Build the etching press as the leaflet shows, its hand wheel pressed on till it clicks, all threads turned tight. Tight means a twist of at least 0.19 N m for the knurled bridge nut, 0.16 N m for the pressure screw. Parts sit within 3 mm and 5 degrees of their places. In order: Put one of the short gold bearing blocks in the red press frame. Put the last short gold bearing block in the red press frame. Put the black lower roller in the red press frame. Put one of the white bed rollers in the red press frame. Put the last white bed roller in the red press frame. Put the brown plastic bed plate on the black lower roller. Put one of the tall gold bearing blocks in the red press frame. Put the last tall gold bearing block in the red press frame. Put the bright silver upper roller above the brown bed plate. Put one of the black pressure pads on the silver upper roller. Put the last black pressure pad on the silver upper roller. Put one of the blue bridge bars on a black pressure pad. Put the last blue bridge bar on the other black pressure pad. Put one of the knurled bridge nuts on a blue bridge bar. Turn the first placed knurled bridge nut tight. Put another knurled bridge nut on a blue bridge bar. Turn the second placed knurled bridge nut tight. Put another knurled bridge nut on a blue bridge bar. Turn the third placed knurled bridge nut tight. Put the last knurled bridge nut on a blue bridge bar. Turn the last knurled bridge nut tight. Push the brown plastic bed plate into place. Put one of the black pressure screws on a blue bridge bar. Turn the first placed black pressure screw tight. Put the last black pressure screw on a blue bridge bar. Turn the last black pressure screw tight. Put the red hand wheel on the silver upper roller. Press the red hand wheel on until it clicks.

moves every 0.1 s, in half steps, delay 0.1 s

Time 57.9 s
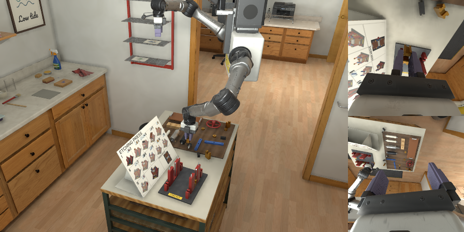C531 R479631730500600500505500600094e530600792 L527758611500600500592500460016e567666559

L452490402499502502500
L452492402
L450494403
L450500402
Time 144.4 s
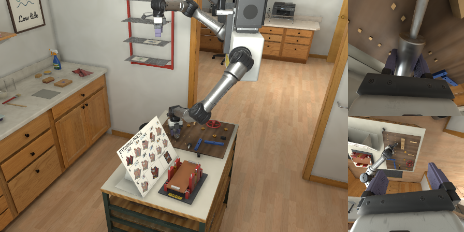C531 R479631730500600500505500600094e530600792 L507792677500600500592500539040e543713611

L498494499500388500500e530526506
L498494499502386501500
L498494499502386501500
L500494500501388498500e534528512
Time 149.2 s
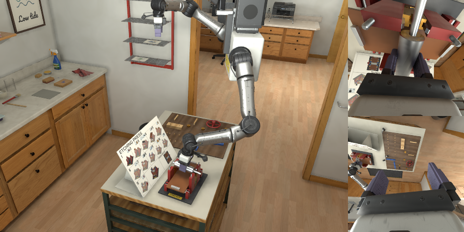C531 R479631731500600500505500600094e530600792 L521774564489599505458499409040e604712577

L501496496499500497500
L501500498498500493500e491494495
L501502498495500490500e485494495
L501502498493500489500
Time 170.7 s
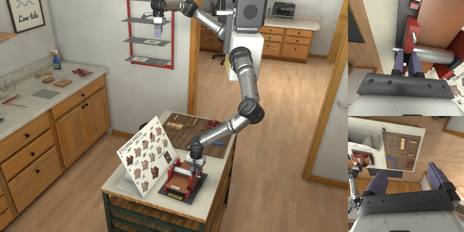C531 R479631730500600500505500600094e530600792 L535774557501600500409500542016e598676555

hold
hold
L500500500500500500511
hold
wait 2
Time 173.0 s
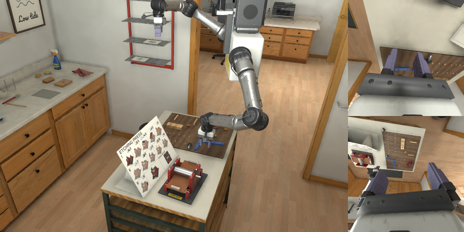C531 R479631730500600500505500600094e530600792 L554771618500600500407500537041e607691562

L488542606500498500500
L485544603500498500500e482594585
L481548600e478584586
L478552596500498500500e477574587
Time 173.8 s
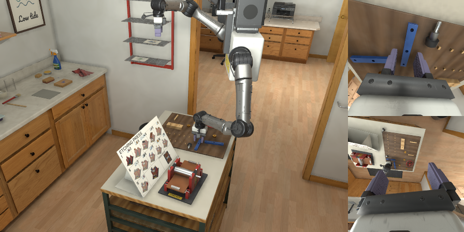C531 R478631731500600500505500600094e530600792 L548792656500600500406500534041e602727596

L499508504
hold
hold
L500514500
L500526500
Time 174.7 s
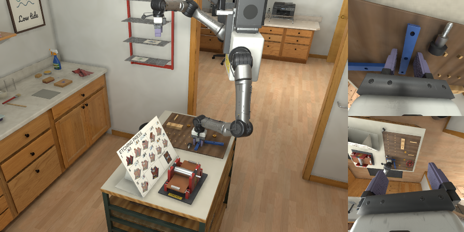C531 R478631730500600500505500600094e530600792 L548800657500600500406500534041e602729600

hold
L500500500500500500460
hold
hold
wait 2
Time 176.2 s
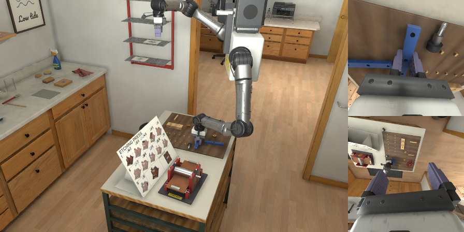C531 R479631731500600500505500600094e530600792 L547795656500600500406500534019e602729599

L462426423500502500500e479456433
L459434418500502500500e481450434
L459440413500504500500
L456442410
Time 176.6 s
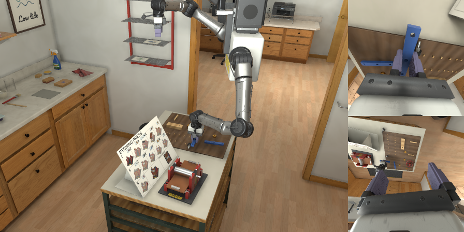C531 R479631731500600500505500600094e530600792 L540780639500600500406500535019e598720586

L456446410
L454448409500502500500
L453452405500504500500
L454458403
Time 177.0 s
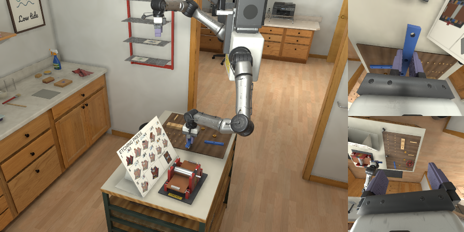C531 R479631730500600500505500600094e530600792 L530768620500600501407500537019e595708573

L453464400498502499500
L451470400498504499500
L451476400
L451482400499502502500
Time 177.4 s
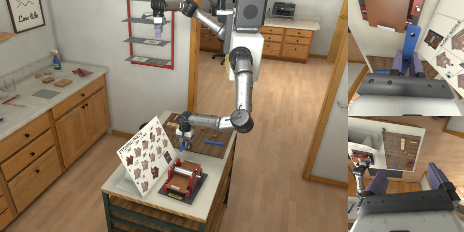C531 R478631730500600500505500600094e530600792 L520761599501600500408500539019e592696565

L450486397499502502500
L451492400500504500500
L456504410
L466518428497502501500
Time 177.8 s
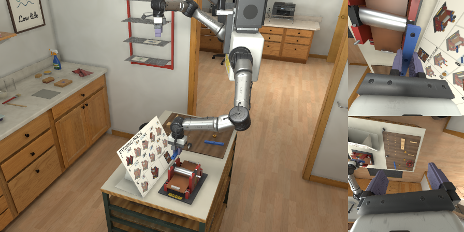C531 R478631730500600500505500600094e530600792 L510759577500600501409500541019e588691562

L481528459
L493530485
L500520500
hold
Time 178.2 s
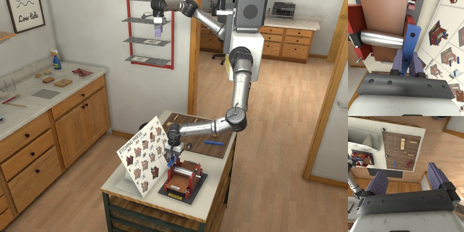C531 R479631730500600500505500600094e530600792 L506764570500600500409500542019e584693565

hold
L502502501503502499500
L501504503503502497500
L501506503
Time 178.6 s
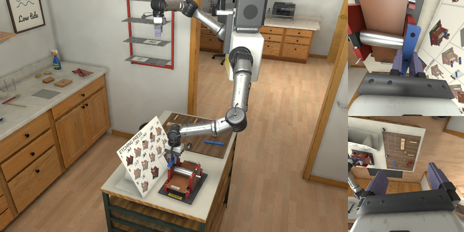C531 R479631730500600500505500600094e530600792 L506765570500600501409500542019e584694565

L499510502
L502512501
L500510500
hold
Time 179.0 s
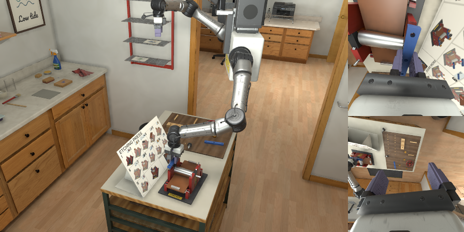C531 R479631730500600500505500600094e530600792 L506767570501600501409500542019e584695566

hold
hold
L500508500
L500516500
L500520500
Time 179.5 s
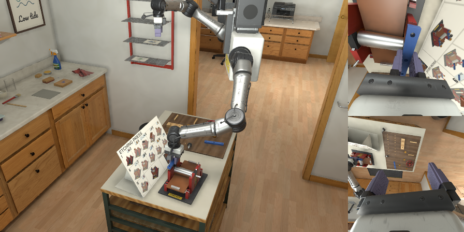C531 R478631730500600500505500600094e530600792 L506768570501600501409500542019e583696566

L500516500
L500510500
hold
hold
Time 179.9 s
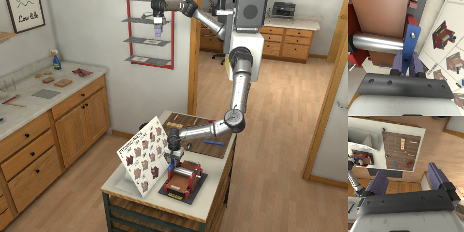C531 R479631731500600500505500600094e530600792 L506771570501600501409500542019e583698568

hold
L500500500501500498511
hold
L500500500500500500500
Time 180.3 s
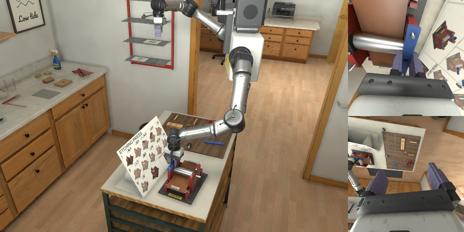C531 R479631730500600500505500600094e530600792 L506771570502600501409501542019e583698568

hold
L500500500
hold
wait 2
L501482503
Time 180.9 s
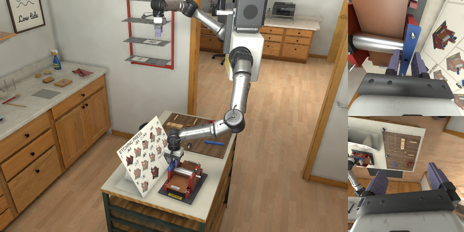C531 R479631730500600500505500600094e530600792 L506771570501600501409501542030e583698568

L507462509500504500510
L526458533500516500500
L549466564500528500500e534460470
L563482584500534500500
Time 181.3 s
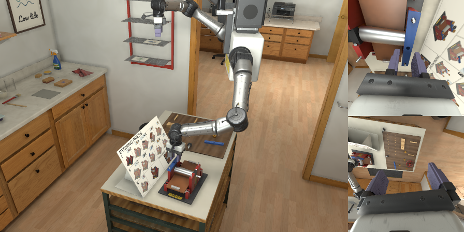C531 R478631730500600500505500600094e530600792 L510764575501600501413500549030e585694565

L568492588500536500500
L568500590502538501500
L570504591502538501500
L568508590500538500500
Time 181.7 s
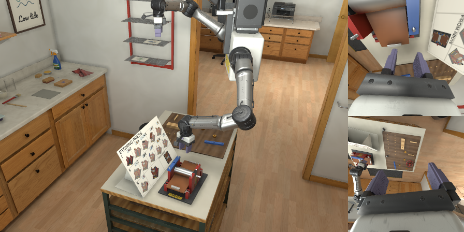C531 R479631730500600500505500600094e530600792 L524763594501600501429500571040e592688560

L568512590501538498500
L566516589501538498500
L566520587500538500500
L566524587502536501500
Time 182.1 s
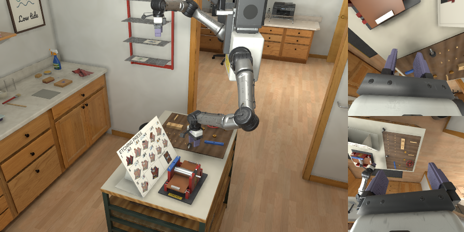C531 R478631730500600500505500600094e530600792 L538766613501600500452501588040e595691562

L565528585502536501500
L563532584500536500500
L563536584500536500500
L561540584500534500500
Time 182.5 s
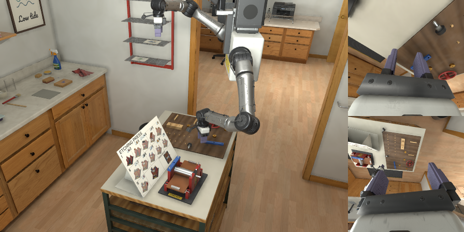C531 R479631730500600500505500600094e530600792 L552772631501600500477500597040e599701568

L562542582500534500500
L561544584500534500500
L561546579500534500500
L558552576500532500500
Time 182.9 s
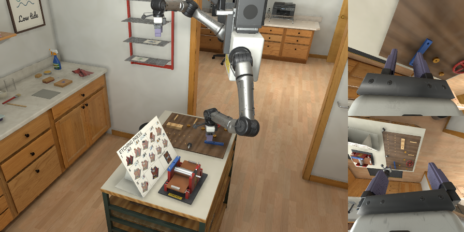C531 R479631730500600500505500600094e530600792 L565781648501600500502500600040e603713578

L554554570500530500500
L538550550500520500500
L518540526500510500500
L506524508500504500500
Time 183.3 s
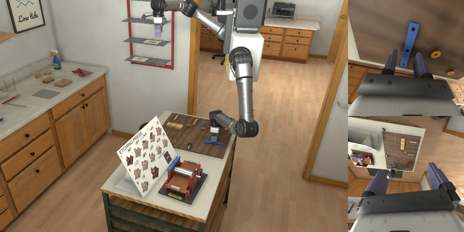C531 R479631731500600500505500600094e530600792 L575792661500600499520500598040e606722589

hold
L500500500
hold
L500502500
L501514498502500501500e494498498
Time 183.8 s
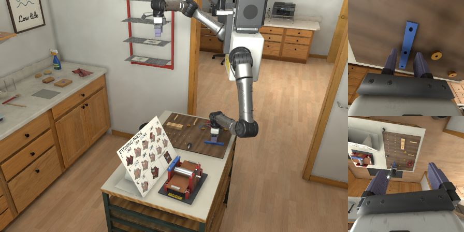C531 R479631730500600500505500600094e530600792 L575794662500600500521500598040e606723590

L501526498
L498530499
L499528502
L500516500
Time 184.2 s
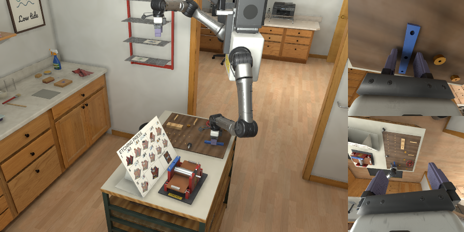C531 R479631730500600500505500600094e530600792 L575799662500600500521500598040e605724591

L500506500
hold
L500500500500500500460
hold
hold
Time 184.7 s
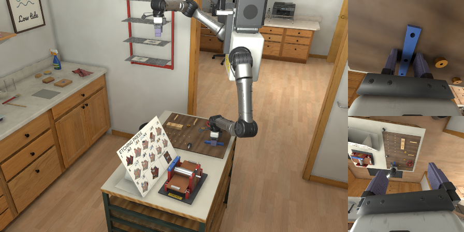C531 R479631730500600500505500600094e530600792 L575801661500600500521500598040e605724592

hold
hold
hold
hold
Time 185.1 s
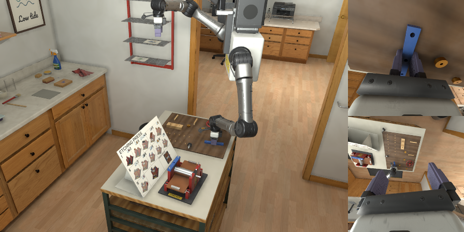C531 R479631730500600500505500600094e530600792 L575801661500600500521500598020e605724592

hold
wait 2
L500482500
L498462493500498500500
L487442470500490500500
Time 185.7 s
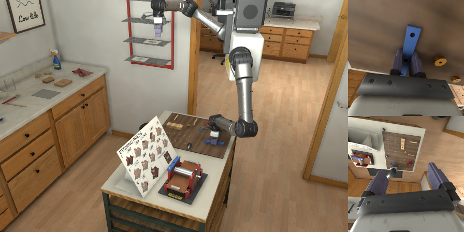C531 R479631731500600500505500600094e530600792 L575798661500600501521499598019e605724591

L478434443500480500500
L472436424500472500500
L468442416500468500500
L467448414500468500500
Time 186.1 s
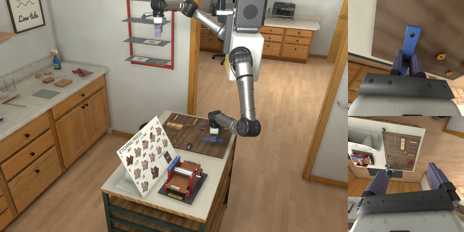C531 R479631730500600500505500600094e530600792 L570785649500600501505499600019e606716581

L466450411500468500500e487424434
L467452409500468500500
L463452408500466500500
L465456409500466500500
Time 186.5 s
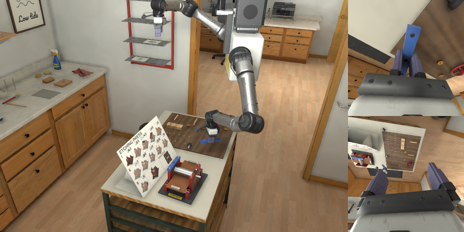C531 R478631730500600500505500600094e530600792 L563774630500600501482499598019e604700567

L465460407500466500500
L463464406500466500500
L462466404500464500500
L462470404500464500500
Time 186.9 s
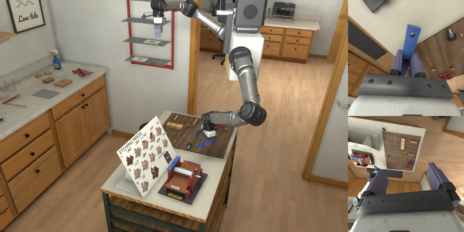C531 R479631730500600500505500600094e530600792 L556766610500600501457499590019e601680557

L463474402500464500500
L463480402500464500500
L464484400498464499500
L464486400498464499500
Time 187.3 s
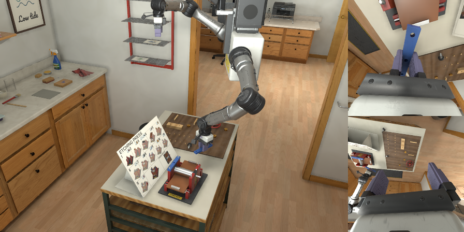C531 R479631730500600500505500600094e530600792 L548761589500600500434499575019e594660552

L461488401500464500500
L461492401500464500500
L463498402500464500500
L469510415500468500500
